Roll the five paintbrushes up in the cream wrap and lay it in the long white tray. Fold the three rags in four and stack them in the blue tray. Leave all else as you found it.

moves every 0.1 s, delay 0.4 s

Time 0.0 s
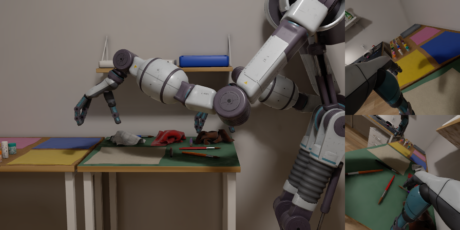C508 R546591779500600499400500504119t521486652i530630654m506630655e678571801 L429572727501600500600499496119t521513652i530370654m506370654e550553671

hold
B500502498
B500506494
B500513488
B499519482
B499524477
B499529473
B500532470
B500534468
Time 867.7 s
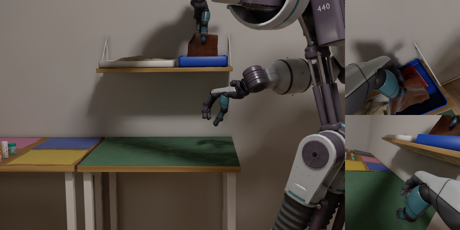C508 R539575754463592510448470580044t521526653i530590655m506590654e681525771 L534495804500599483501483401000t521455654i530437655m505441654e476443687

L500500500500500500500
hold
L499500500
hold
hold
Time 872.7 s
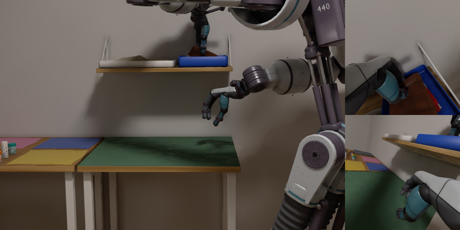C508 R539575754463592510448470580044t521526653i530590655m506590654e681525771 L534507818500600507501507400021t521463653i530420654m506422655e476453688

L500499501
hold
hold
hold
L500497500502500500500
L500494501503500500500
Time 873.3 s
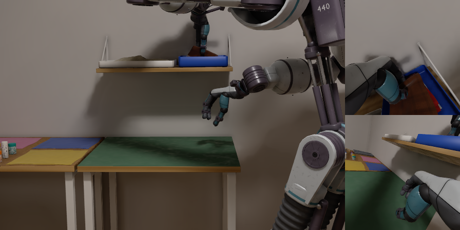C508 R539575754463592510448470580044t521526653i530590655m506590654e681525771 L534507818500600507501507400020t521462653i530421655m506422654e476453688

L500490501504500500500
L501488502505500500500
L500486501505500500500
L500486500504500500500
L500485499503500500500e497492496
L499485499e498491496
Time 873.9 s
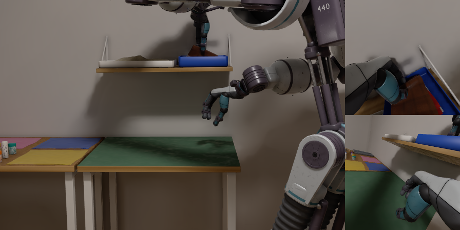C508 R539575754463592510448470580044t521526653i530590655m506590654e681525771 L535504819500599512501512401020t521462653i530421655m506422654e475452687

L498487499e499493497
L498489498e499494497
L498491497499500499500e499494497
L497491496498500500500
L496492493498500500500
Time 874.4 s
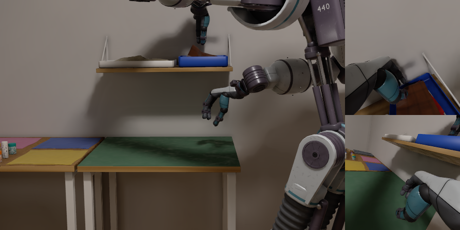C508 R539575754463592510448470580044t521526653i530590655m506590654e681525771 L534496819500599517501517401020t521462653i530421655m506422654e473449685

L496493491497500500500
L494493490
L494493488498500500500
L493496486497500500500
L492496485497500500500
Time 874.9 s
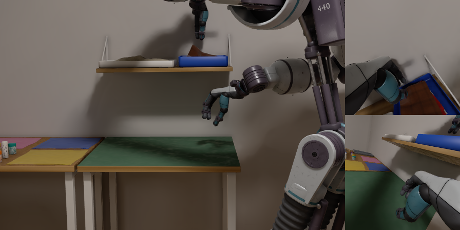C508 R539575754463592510448470580044t521526653i530590655m506590654e681525771 L533491817501599514501514401020t521462653i530421655m506422654e473446684

L493496485497500500500
L493497485
L494498487498500500500e493495490
L495500490e495495493
L497500495
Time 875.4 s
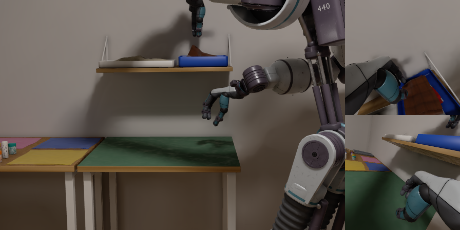C508 R539575754463592510448470580044t521526653i530590655m506590654e681525771 L529488809500599510501510401020t521462653i530421655m506422654e469444679

hold
hold
hold
L501501500499501500500t500502501i500498500m500498500
L501502499498500500500t500506501i500494500m500494500
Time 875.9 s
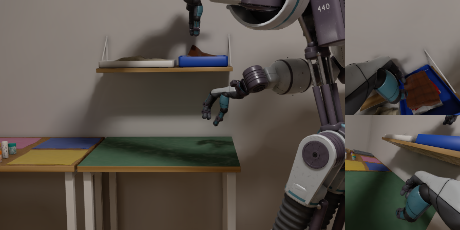C508 R539575754463592510448470580044t521526653i530590655m506590654e681525771 L526487804500600508501508400020t521462653i530421655m506422654e466442675

L502503499496500500500t500509500i500491500m500491500
L502504499496500500500t500511500i500489500m500489500
L502504499496500500500t500512500i500489500m500489500
L503504498495500500500t500512500i500489500m500489500
L503504498495500500500t500512500i500489500m500489500
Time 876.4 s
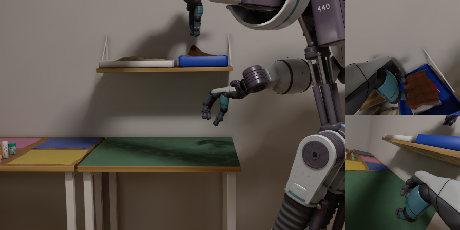C508 R539575754463592510448470580044t521526653i530590655m506590654e681525771 L527488804500600506501506400027t521466654i530418655m506418654e466442675

L503504498495500500500t500510500i500491500m500490500
L502505498495500500500m500494500
L503504498496500501500
L503505498496500501500
L503504498495500500500
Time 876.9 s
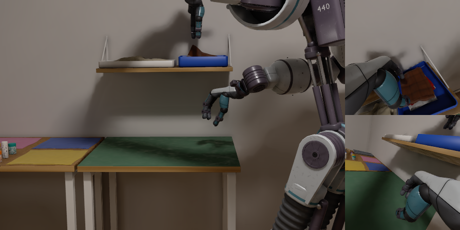C508 R539575754463592510448470580044t521526653i530590655m506590654e681525771 L528490802500600497501497400061t521483653i530401655m506401654e469442678

L503504499495500500500
L503504499496500500500
L502503499497500500500
L501502499498500500500
L500501499
